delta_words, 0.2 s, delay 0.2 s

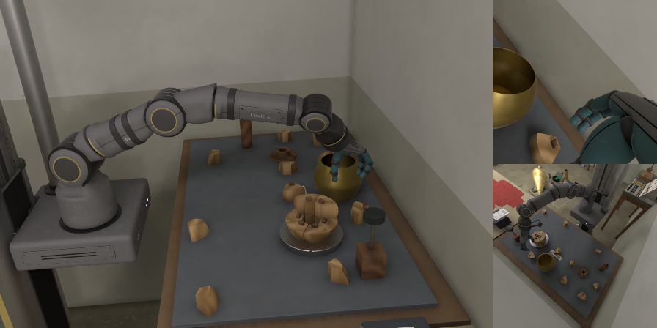R 212 549 981, -5 99 10, 94 1 33, 55, tips 12 5 104, 18 73 105, 3 73 105. Base. Camera 694, -2 46 89, 100 5 0

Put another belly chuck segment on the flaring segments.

R right 24 down 17 away 4 tipaway 5 cw 19 tipleft 1 close 1t500500500i500500500m500500500 B500500500
